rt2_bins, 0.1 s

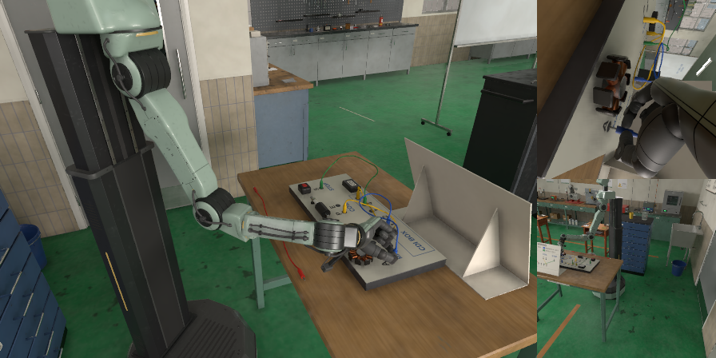R 747 134 59, 82 21 -53, -24 97 0, 0, tips 22 43 129, 28 66 132, 8 54 76, -14 52 68. Base. Camera 758 -650 700, -40 78 -48, 90 43 -5

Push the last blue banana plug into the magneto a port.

0 128 128 128 128 128 128 255 128 130 127 128 126 127 128 128 128 128 128 128 128 128 128
